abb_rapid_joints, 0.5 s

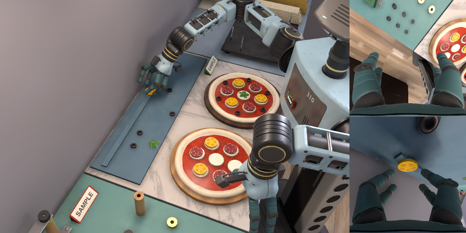R joints 105 83 -110 114 76 -46 -69, 542 -334 52, 62 18 -77, -27 96 0, 52, tips 19 -34 131, 19 34 131, -19 33 131, -19 -33 131. L joints -10 135 28 96 -45 95 -66, 417 317 267, 0 0 -100, 0 -100 0, 112, tips 19 66 131, 19 -66 131, -19 -66 131, -19 66 131. Torso joints 617. Base. Camera 676 659 964, -16 -66 -73, -98 22 2
T_ROB_R: MoveAbsJ [104.7,83.0,-109.8,114.5,75.8,-46.3,-68.7], vmax, fine, tool0;
T_ROB_R: g_MoveTo 51.9;
T_ROB_R: Set_thumb [18.7,-34.0,131.4];
T_ROB_R: Set_index [18.6,34.1,131.2];
T_ROB_R: Set_middle [-18.6,33.3,131.2];
T_ROB_R: Set_ring [-18.6,-33.5,131.1];
T_ROB_L: MoveAbsJ [-10.4,135.1,27.6,96.1,-44.5,95.1,-66.2], vmax, fine, tool0;
T_ROB_L: g_MoveTo 111.7;
T_ROB_L: Set_thumb [18.6,66.1,131.0];
T_ROB_L: Set_index [18.6,-66.1,131.0];
T_ROB_L: Set_middle [-18.6,-66.1,131.0];
T_ROB_L: Set_ring [-18.6,66.1,131.0];
Set_torso [617.2];
Set_base [0.0,0.0,0.0];

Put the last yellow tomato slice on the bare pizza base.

T_ROB_R: MoveAbsJ [103.1,82.8,-110.5,114.2,74.3,-44.3,-68.0], vmax, fine, tool0;
T_ROB_R: g_MoveTo 49.2;
T_ROB_R: Set_thumb [18.7,-33.6,131.4];
T_ROB_R: Set_index [18.6,33.0,131.2];
T_ROB_R: Set_middle [-18.6,32.3,131.2];
T_ROB_R: Set_ring [-18.6,-32.0,131.1];
